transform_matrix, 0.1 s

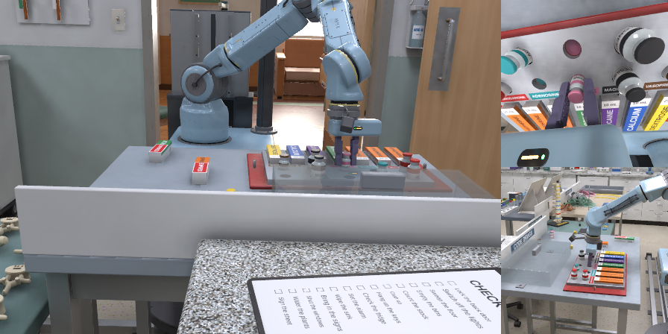R 514 335 904, 10 1 -99, 12 -99 0, 20. Base. Camera 1495 142 1189, -95 0 -30, -1 100 3
matrix: 0.987 0.120 0.105 0.514 0.119 -0.993 0.012 0.335 0.105 0.001 -0.994 0.904; gripper: 0.020
base: 0.000 0.000 0.000

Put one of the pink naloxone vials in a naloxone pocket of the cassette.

matrix: 0.987 0.120 0.105 0.514 0.119 -0.993 0.013 0.335 0.106 0.000 -0.994 0.899; gripper: 0.018
